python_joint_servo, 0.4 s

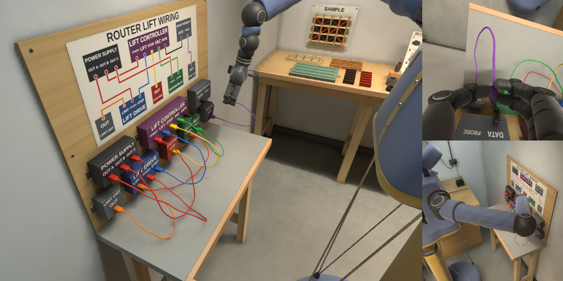R joints 104 57 -120 120 -61 -12 54, 687 -322 223, 22 6 -97, -11 99 4, 5, tips 0 -14 159, 15 12 161, -15 16 163. Torso joints 868. Base. Camera 332 683 768, 33 -74 -58, -91 -41 0
arm.servo_j([1.823, 0.986, -2.095, 2.103, -1.069, -0.204, 0.943])
arm.gripper.move(0.005)
arm.move_thumb(0.000, -0.014, 0.159)
arm.move_index(0.015, 0.012, 0.161)
arm.move_middle(-0.015, 0.016, 0.163)
torso.move(0.868)
base.move(0.000, 0.000, 0.000)

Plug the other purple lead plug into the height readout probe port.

arm.servo_j([1.810, 0.948, -2.096, 1.959, -1.047, -0.175, 0.998])
arm.gripper.move(0.000)
arm.move_thumb(0.000, 0.008, 0.144)
arm.move_index(0.015, -0.005, 0.150)
arm.move_middle(-0.015, -0.008, 0.149)
base.move(0.000, 0.000, -0.001)
